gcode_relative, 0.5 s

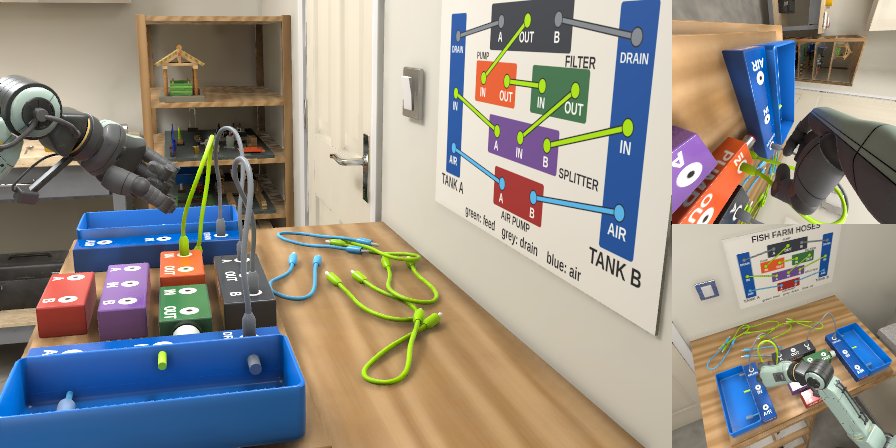R 542 236 123, 80 -9 -59, 5 99 -9, 6, tips 22 38 128, 24 74 130, 8 52 90, -13 49 79. Base. Camera 532 -835 371, 22 94 -25, 97 -23 0

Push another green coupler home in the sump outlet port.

G91 G1 X6.2 Y19.2 Z-22.7 A-3.4 B-4.0 C-20.6 S5.7
